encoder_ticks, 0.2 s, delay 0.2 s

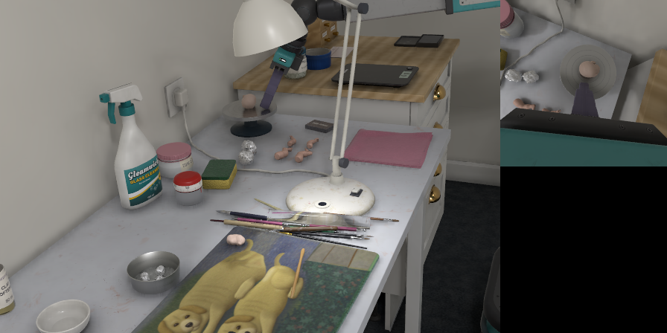R joints -15 84 211 -1 -59 2, 864 212 79, 42 10 -90, 23 -97 0, 0. Torso joints 623. Camera 173 1659 656, 42 -80 -43, -90 -43 -8
1880,3007,211,2040,1377,2068,0,623

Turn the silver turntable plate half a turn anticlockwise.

1917,3006,225,2057,1374,2025,0,623
